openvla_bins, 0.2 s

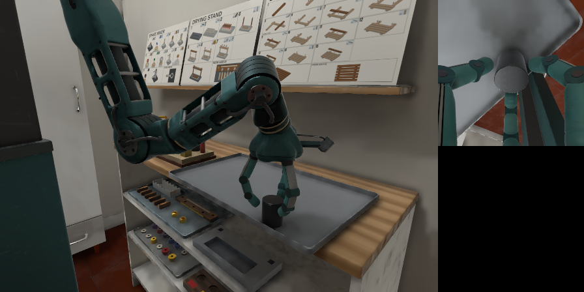R 109 110 496, 1 97 25, -65 20 -74, 51, tips 0 -34 152, 29 17 152, -29 17 152. Camera 287, -1 -97 -25

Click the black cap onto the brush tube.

128 129 128 128 128 128 54 128 130 126 124 125 126 132 125 126
